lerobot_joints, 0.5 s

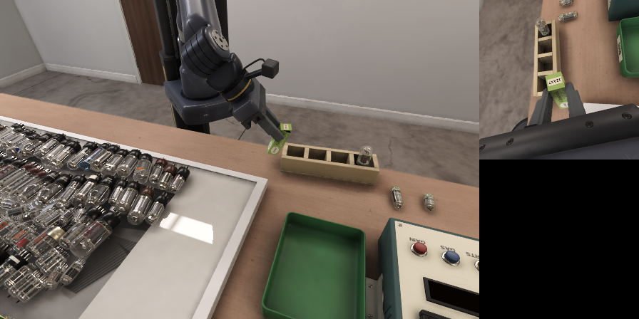R joints 16 39 79 44 63 -95, 589 -10 144, 28 57 -78, 85 -52 -8, 24. Torso joints 494. Camera 998 -306 468, -70 34 -63, 46 89 -3
{"j1.pos": 16.2, "j2.pos": 38.6, "j3.pos": 79.5, "j4.pos": 44.3, "j5.pos": 62.6, "j6.pos": -94.8, "grip.pos": 22, "t1.pos": 494.2}

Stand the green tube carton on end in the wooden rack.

{"j1.pos": 13.6, "j2.pos": 35.8, "j3.pos": 100.6, "j4.pos": 82.1, "j5.pos": 49.6, "j6.pos": -126.2, "grip.pos": 21, "t1.pos": 494.2}
